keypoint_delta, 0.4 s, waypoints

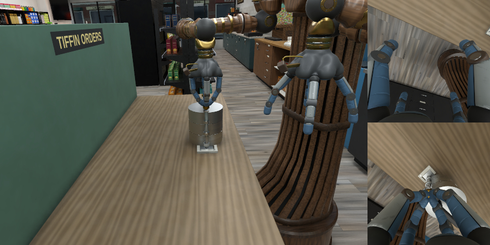R 79 313 990, 0 100 0, 0 0 100, 5, tips 0 -13 179, 13 0 179, 0 12 179, -13 0 179. L 344 259 665, 0 100 0, -91 0 41, 195, tips 0 110 179, 110 0 179, 0 -110 179, -110 0 179. Base. Camera 537, -2 38 93, 100 5 0

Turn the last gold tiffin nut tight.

R500504500487500509514500490t500501500i499500500m500499500r501500499 L500500500 B500500500
